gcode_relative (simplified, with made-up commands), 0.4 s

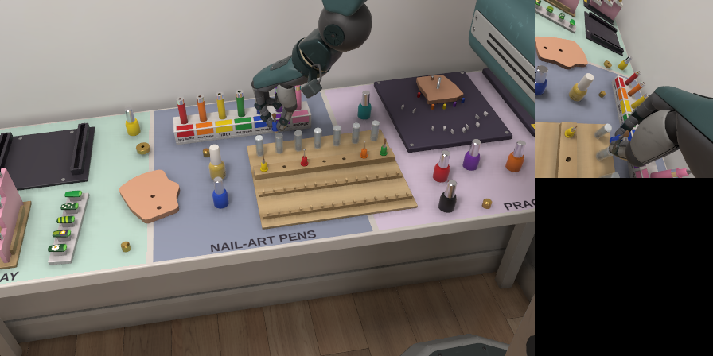R 373 381 84, 0 0 -100, 66 75 0, 0, tips 15 38 124, 16 57 125, 7 44 67. Base. Camera -391 500 674, 72 -9 -68, -17 -98 -5

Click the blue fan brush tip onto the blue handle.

G91 G1 X81.3 Y9.4 Z42.0 A-0.1 B0.1 C-5.6 S0.0
M100 (middle) 0.1 0.6 -3.1
